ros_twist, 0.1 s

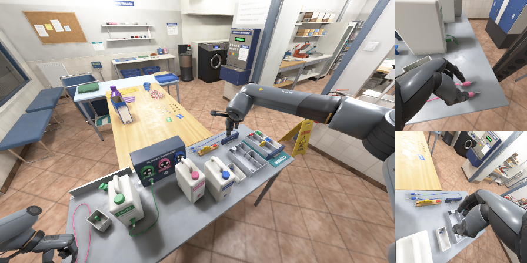R 656 -130 1268, 0 -1 -100, 97 -23 0, 34, tips 17 22 124, 26 72 124, 6 72 124, -13 40 67. L 179 523 961, -56 -22 -80, -65 71 26, 13, tips 17 -26 123, 25 -67 125, 6 -44 75, -13 -40 66. Base. Camera 135 5 1688, 77 3 -63, 4 -100 0

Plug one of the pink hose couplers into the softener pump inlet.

right_twist: {linear: {x: 0.000, y: 0.000, z: 0.000}, angular: {x: 0.00, y: 0.00, z: 0.00}}
right_gripper: {position: 0.034}
right_thumb: {thumb_x: 0.000, thumb_y: 0.000, thumb_z: 0.000}
right_index: {index_x: 0.000, index_y: 0.000, index_z: 0.000}
right_middle: {middle_x: 0.000, middle_y: 0.000, middle_z: 0.000}
right_ring: {ring_x: 0.000, ring_y: 0.000, ring_z: 0.000}
left_twist: {linear: {x: 0.010, y: 0.035, z: -0.081}, angular: {x: -0.25, y: 0.02, z: 0.51}}
left_gripper: {position: 0.014}
left_thumb: {thumb_x: 0.000, thumb_y: 0.000, thumb_z: 0.000}
left_index: {index_x: 0.000, index_y: 0.000, index_z: 0.000}
left_middle: {middle_x: 0.000, middle_y: 0.000, middle_z: 0.000}
left_ring: {ring_x: 0.000, ring_y: 0.000, ring_z: 0.000}
cmd_vel: {linear: {x: 0.000, y: 0.000}, angular: {z: 0.00}}
